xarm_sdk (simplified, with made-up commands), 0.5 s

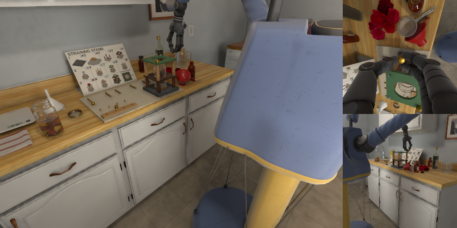R 648 -293 1170, 25 -6 -97, -93 26 -25, 6, tips 0 -15 176, 15 15 178, -15 13 177. Base. Camera -36 776 1426, 48 -71 -52, -84 -54 -2
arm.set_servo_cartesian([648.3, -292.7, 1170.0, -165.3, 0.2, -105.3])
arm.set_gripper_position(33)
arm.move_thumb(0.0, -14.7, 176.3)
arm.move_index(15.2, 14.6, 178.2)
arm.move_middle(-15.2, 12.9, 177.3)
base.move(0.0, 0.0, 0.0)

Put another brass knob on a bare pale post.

arm.set_servo_cartesian([589.5, -201.5, 1186.1, -181.0, -0.1, -105.2])
arm.set_gripper_position(0)
arm.move_thumb(0.0, -1.6, 170.6)
arm.move_index(15.2, 3.4, 174.1)
arm.move_middle(-15.2, 6.4, 175.2)
